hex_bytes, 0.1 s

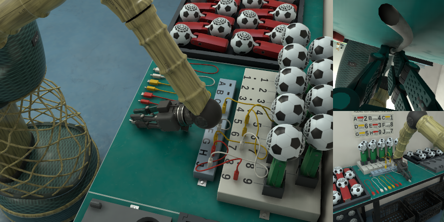R -124 859 787, -85 40 33, -36 0 -93, 11. Camera 889, -4 73 69, 100 5 0

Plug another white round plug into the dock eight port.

7798027997FC82A7FBFFF
